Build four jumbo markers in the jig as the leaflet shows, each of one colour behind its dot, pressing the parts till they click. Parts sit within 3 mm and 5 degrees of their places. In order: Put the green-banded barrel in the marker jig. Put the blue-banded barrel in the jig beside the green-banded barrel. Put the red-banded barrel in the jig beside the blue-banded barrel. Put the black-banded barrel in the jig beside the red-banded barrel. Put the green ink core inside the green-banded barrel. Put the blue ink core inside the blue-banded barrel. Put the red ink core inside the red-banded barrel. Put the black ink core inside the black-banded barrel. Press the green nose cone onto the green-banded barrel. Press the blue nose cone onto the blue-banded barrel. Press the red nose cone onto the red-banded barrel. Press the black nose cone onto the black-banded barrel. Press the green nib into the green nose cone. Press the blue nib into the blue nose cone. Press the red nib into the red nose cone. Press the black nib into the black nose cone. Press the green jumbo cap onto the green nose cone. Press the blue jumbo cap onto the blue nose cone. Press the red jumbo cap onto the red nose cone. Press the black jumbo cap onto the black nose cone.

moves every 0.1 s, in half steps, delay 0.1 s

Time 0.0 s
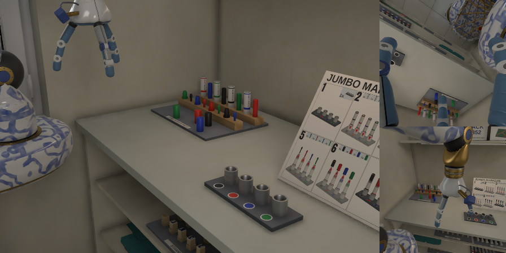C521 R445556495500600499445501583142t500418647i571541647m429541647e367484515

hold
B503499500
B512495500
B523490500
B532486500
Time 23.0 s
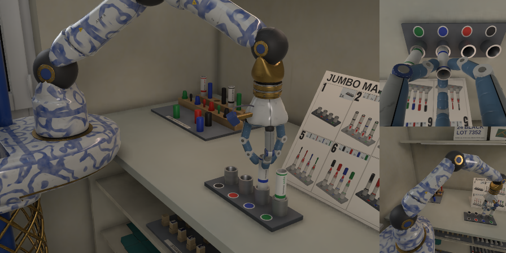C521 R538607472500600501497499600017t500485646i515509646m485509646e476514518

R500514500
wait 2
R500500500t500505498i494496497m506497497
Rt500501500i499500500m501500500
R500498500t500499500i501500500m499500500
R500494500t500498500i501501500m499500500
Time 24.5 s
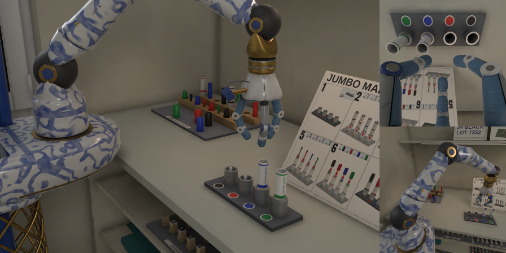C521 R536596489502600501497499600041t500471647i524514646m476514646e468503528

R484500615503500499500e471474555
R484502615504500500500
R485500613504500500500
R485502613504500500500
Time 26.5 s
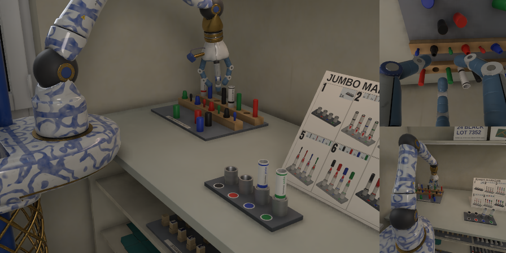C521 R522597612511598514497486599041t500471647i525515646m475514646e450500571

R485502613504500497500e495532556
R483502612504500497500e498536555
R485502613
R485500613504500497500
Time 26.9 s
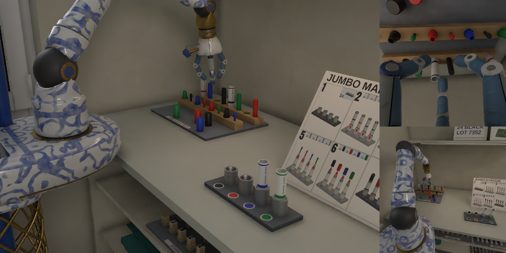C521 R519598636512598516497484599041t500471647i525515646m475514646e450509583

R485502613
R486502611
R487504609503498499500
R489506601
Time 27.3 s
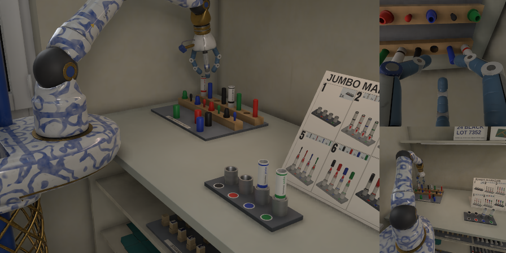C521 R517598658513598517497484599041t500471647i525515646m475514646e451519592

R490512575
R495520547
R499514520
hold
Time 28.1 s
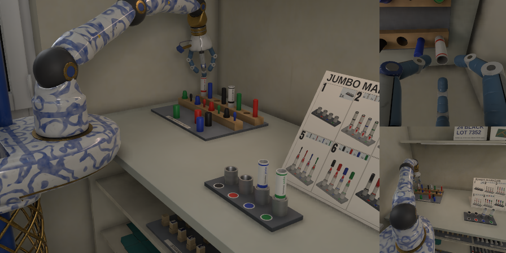C521 R515603675513598518496483598039t500473647i524514646m476514646e455538602

R500534500t500505500i497498500m503498500
R500524500t500505500i497498500m503498500
R500514500t500505500i497498500m503498500
R500506500t500505500i496498500m503498500
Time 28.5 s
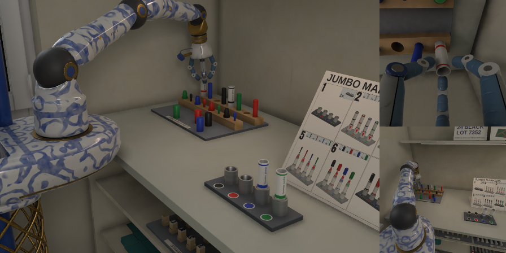C521 R515610676513598518496483598029t500479647i520512646m479512646e455539602

Rt500505500i496498500m503498500
Rt500505500i496498500m503498500
R500496500t500505500i496497500m504498500
R500478500t500501500i500499500m500501500
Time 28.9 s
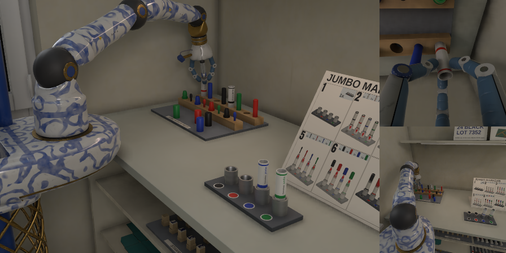C521 R515610676513597518496483598021t500484647i517510647m482510646e455539602

R501454498t500504497i495496497m505497497
R502426492t500508495i489494494m510494494
R501408485t500511494i486492492m513492493
R502410468
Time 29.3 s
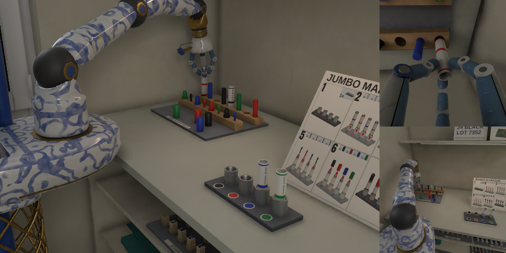C521 R516601675513597518496482598018t500486646i516509646m484509645e455537601

R505422449m512494495
R507442426499500502500
R507460408e472410448
R509480395
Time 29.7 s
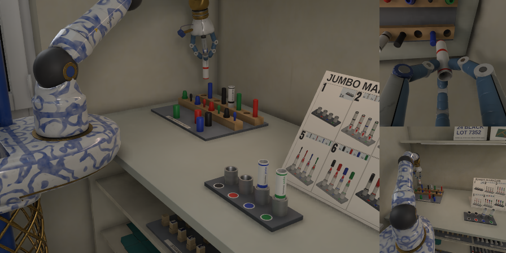C521 R516585665513597518496482598017t500486646i515509646m484509645e453522594

R510494389497500501500
R511502385
R511506385
R511506385496500503500
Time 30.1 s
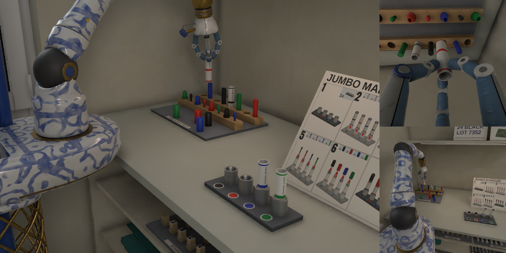C521 R518583639513598518496482598017t500486646i515509646m484509645e446502577

R511506385
R510506387
R510506387
R511504385496500503500
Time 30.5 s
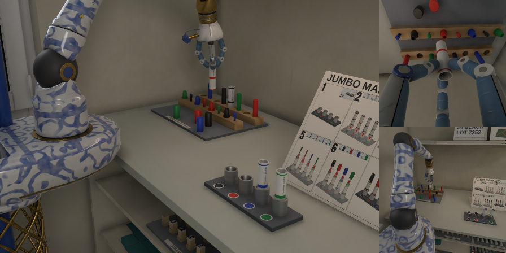C521 R520584617512598517496483598017t500486646i515509646m484509645e445496568

R511506385
R511506385e495486464
R512506388
R512506388496500503500
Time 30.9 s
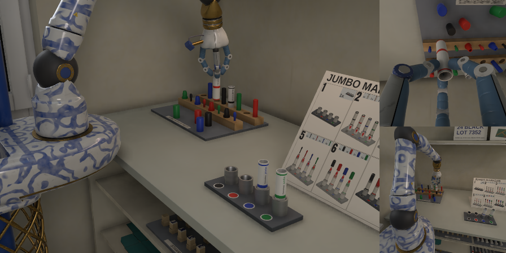C521 R522586589511598516496484599017t500486646i515509646m484509645e443491556

R513506386
R511506385
R510504387
R510506387497500501500
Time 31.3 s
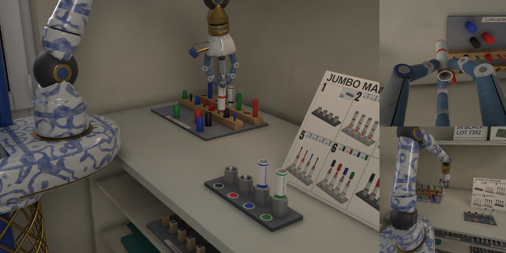C521 R524587565509598515496485599017t500486646i515509646m484509645e445490549

R513506386
R513506386
R511506385497500501500
R510506387
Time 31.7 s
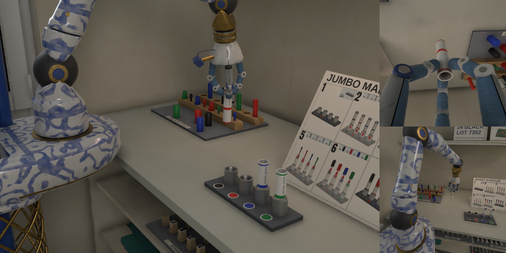C521 R526588540509599514496486599017t500486646i515509646m484509645e449491542

R513506386
R513506386
R511506385
R511506385
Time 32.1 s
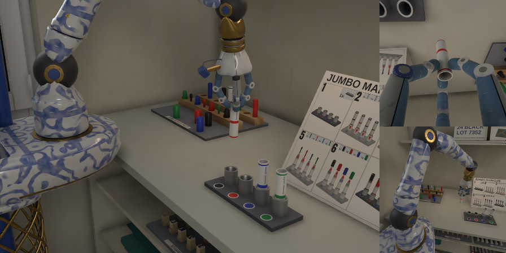C521 R528590516508599514496487599017t500486646i515509646m484509645e455494535

R512508388e539526466
R510516392
R510522402
R507530430498502499500
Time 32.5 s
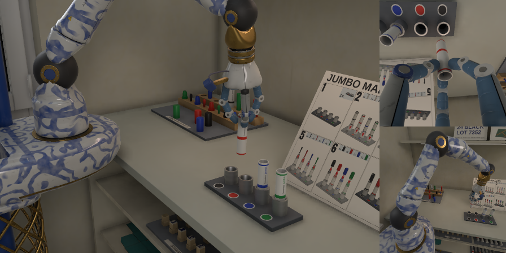C521 R530592495507599514496487599017t500486646i515509646m484509645e462499528

R503532462
R500520487
R500506496
hold
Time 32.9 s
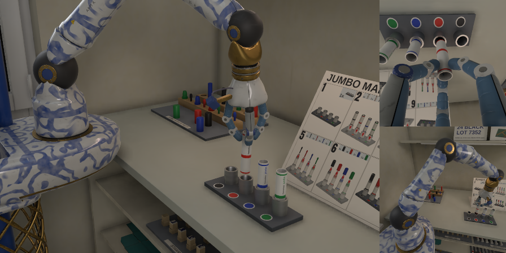C521 R530598484507599513497487599017t500486646i515509646m484509645e466503523

hold
R500504500500500496500
R500510500503500495500
R498512499502500496500
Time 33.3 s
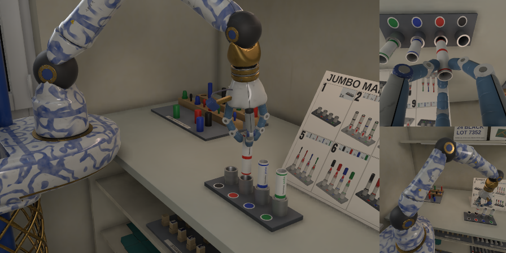C521 R530598484509599513497487599017t500486646i515509646m484509645e466503523

R500514500501500498500
R500516500
R500522500
R501532498t500509496m511493494
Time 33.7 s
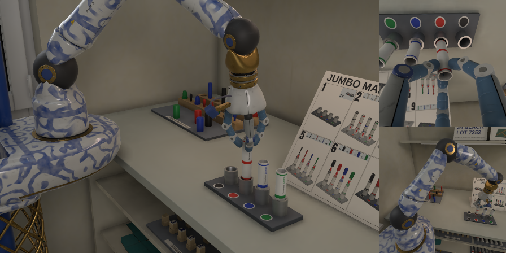C521 R530602484510598514497486599017t500486646i515509646m484509645e467504522

R500540500
R500536500
R500526500
hold
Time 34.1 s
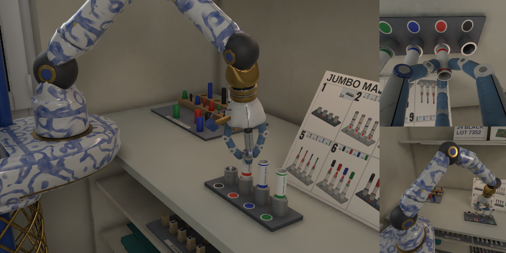C521 R530610484510598514497486599017t500486646i515509646m484508645e469506520

R500504500
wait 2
R500500500t500507497i491494496m509496496
Rt500503499i497498499m503498499
R500498500t500499500i501500500m499500500
R500494500t500499500i501501500m499500500
R500476500t500498500i501501500m499501500
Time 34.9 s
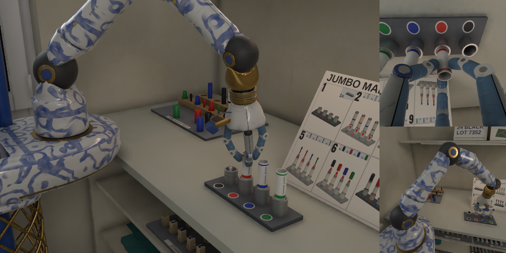C521 R530610484510598514497486599020t500484647i517510646m482509646e469506520

R499456502t500498500i502501500m498501500
R501440516t500493500i505503500m495503500
R502434537t500489500i508504500m492505500
R501444567t500490500i506503501m494504501
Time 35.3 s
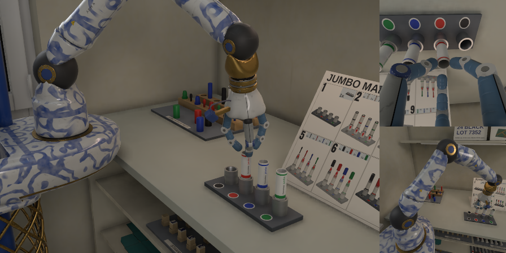C521 R530602485511598514497486599026t500481647i519511646m480510646e466503522

R502462592499500502500m497503501e473472551
R503482608e477480556
R505494614498500504500
R504502615498500504500
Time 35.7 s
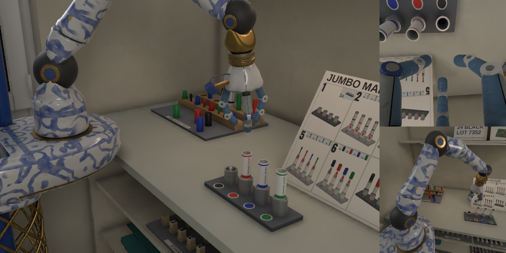C521 R532593506510599513497488599041t500471647i525514647m475514647e459497535

R504504615
R504506615496500503500
R504504615
R504506615498500504500
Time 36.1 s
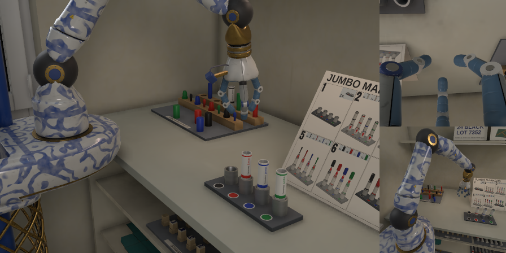C521 R533594531509599510497490599041t500471647i525514647m475514647e456495544

R503506613498500504500
R504506615496500503500
R504506615e501512554
R504506615497498501500
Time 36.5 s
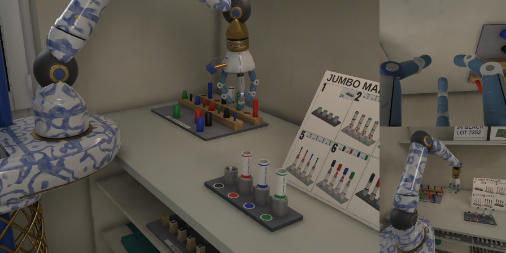C521 R534595552507599508498492600041t500471647i525514647m475514647e456497551

R504506615497498501500
R505506614496500503500
R505506614
R502506614499500502500
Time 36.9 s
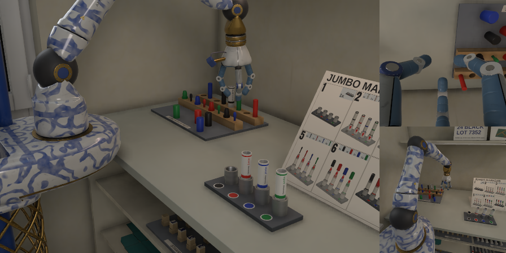C521 R536596577506600506497495600041t500471647i525514647m475514647e458501563

R502504614499500502500
R505504614
R505506614498500499500
R505506614
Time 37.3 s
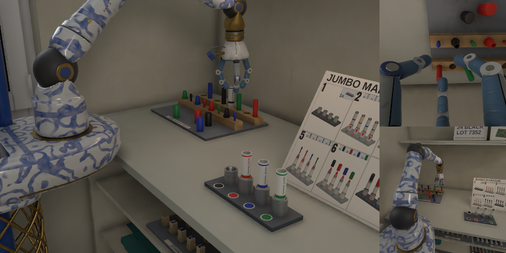C521 R537598602504600504498496600041t500471647i525514647m475514647e461509574

R505506614500500500500
R505508609
R505510600
R503516575
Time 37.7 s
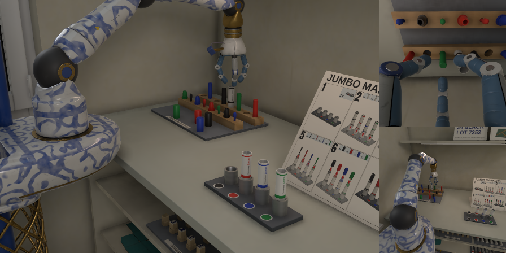C521 R538599629504600503498497600041t500471647i525514647m475514647e467528587

R502522546
R501514521
R501504507
hold
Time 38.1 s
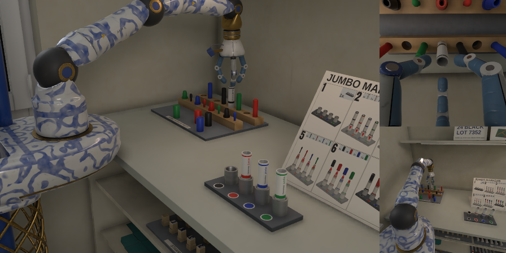C521 R539603637504600503498497600041t500471647i525514647m475514647e469535589

hold
R502518496t500503500i497498500m503499500
R501534494t500505500i495497500m505497500
R500536496t500505500i495497500
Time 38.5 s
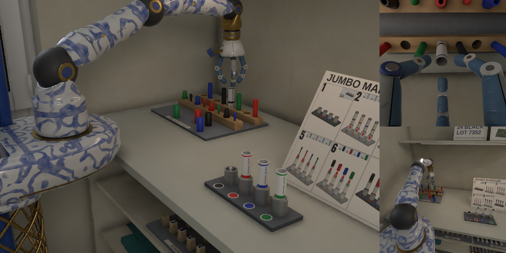C521 R539605637504600504498497600038t500473647i523513647m476514647e469535589

R498526499500500500500t500505500i495497500m505497500
R500516500t500505500i495497500m505497500
Rt500505500i495497500m505497500
Rt500505500i495497500m505497500
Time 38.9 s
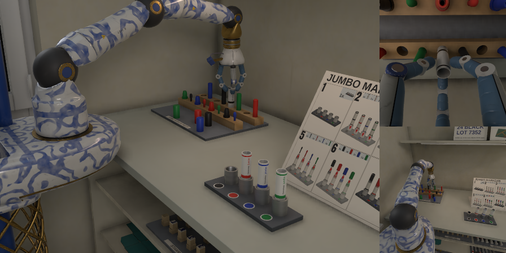C521 R539610637504600503498497600025t500479647i517510647m482510647e469536589

Rt500505500i494497500m505497500
Rt500501500i498499499m501499499
R498496499t500504498i493496496m506496497
R498478499t500508496i488493493m512494494
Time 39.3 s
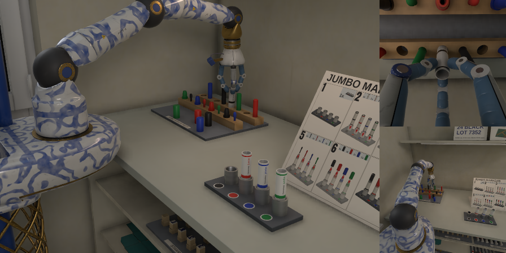C521 R539610637504600504498497600019t500482647i515509648m484509648e469536589

R501456498t500511494i486491491m515492492
R501434494i486492492
R497420483e493472492
R495420460
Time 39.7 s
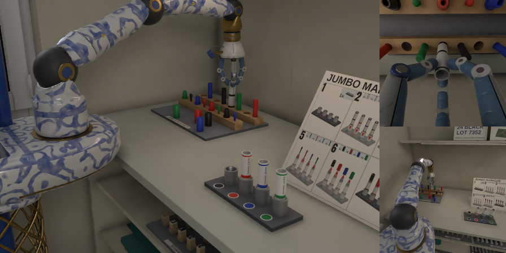C521 R539602636504600504498497600017t500483646i514508646m485508647e469533588

R493434437
R491454413
R489472399499500502500
R489486390
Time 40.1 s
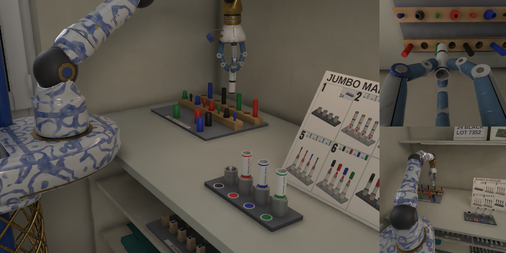C521 R537587621504600504498496600017t500483646i514508646m485508647e461515580

R490496388
R490500388
R490500388
R490500388
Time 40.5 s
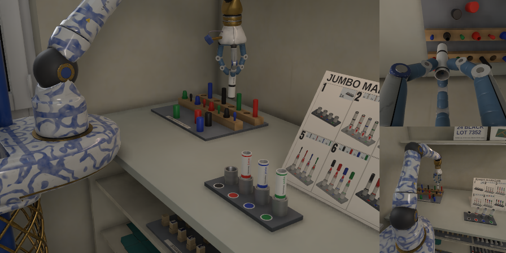C521 R535586600504600504498496600017t500483646i514508646m485508646e457505571

R490502388e485472462
R490502388498500504500
R490502388
R492500389
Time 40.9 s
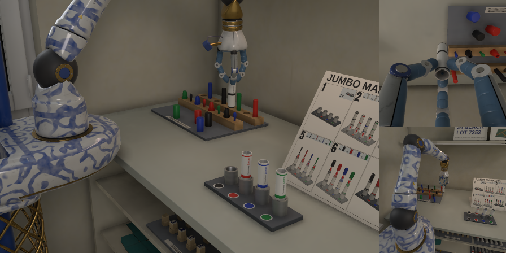C521 R532587573503600504498496600017t500483646i514508646m485508646e453497559

R492500389
R490502388
R490502388
R491500391
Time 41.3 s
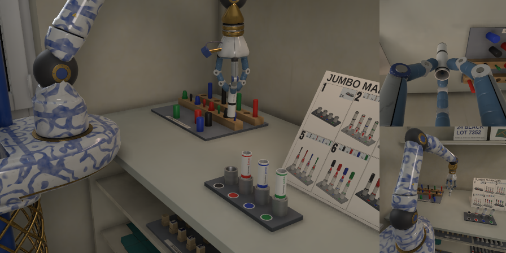C521 R529587549502600504498496600017t500483646i514508646m485508646e452494550

R491500391
R490502388
R490502388
R490504388
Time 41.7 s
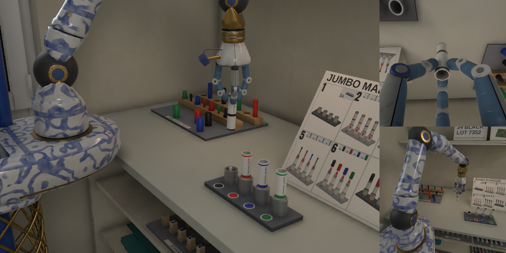C521 R526587525502600503498497600017t500483646i514508646m485508646e453493542

R491510391
R492522398e527512473
R493534410e531516477
R496538440t500510496i487492493m514492492
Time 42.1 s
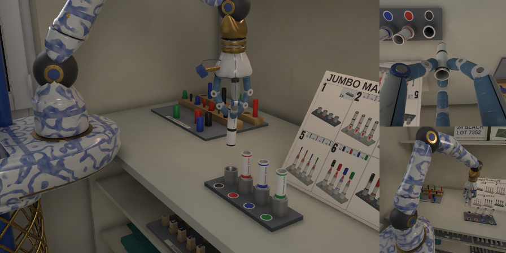C521 R524590505501600503498497600017t500483646i514508646m485508646e456495537

R497536470
R498524490
R499508497
hold
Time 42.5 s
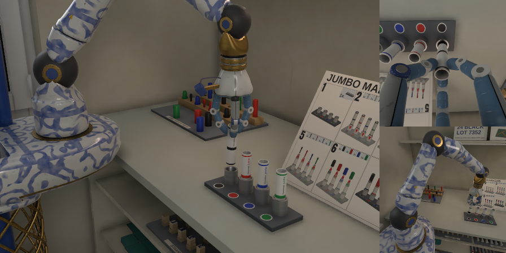C521 R523597497501600503498497600017t500483646i514507647m486508646e461497534

hold
R499504506497500496500
R498510508494500495500
R497512505
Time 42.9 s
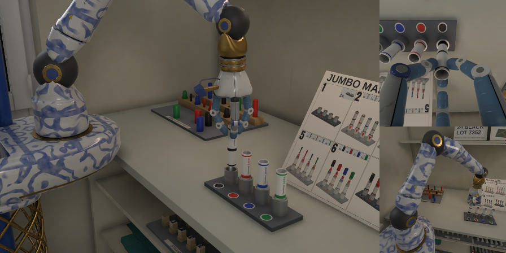C521 R523598498503600501498499600017t500483646i514507647m486508646e460497535

R499512502
R500518500
R500524500
R500532500
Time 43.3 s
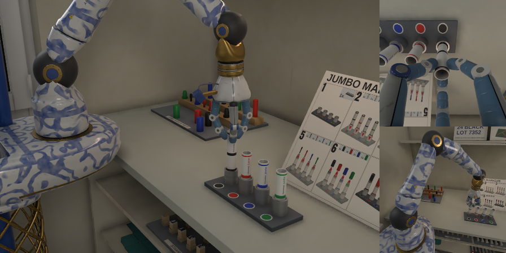C521 R523602498504600500497500600017t500483646i514507647m486508646e461498535

R500540500
R501536498
R500526500
R500512500
